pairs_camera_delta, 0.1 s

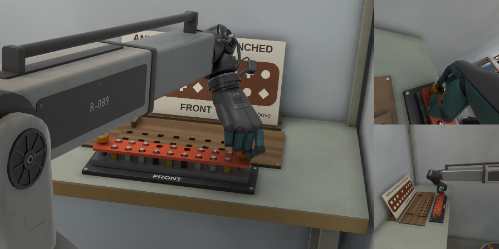R 111 64 1236, -3 91 41, 48 37 -79, 7, tips 17 28 104, 18 67 105, 7 33 70, -8 29 65, -17 31 57. Base. Camera 604, 3 -91 -41

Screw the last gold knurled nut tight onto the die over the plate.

position x=+0 y=+0 z=+0 rotation rx=+0.6 ry=-21.0 rz=-9.4 grip=+5 thumb thumb_x=-1 thumb_y=-5 thumb_z=+0 index index_x=-1 index_y=+4 index_z=+0 middle middle_x=+0 middle_y=+0 middle_z=+0 ring ring_x=+0 ring_y=+1 ring_z=+0 little little_x=+1 little_y=+0 little_z=+0 | base forward=+0 left=+0 turn_left=+0.0
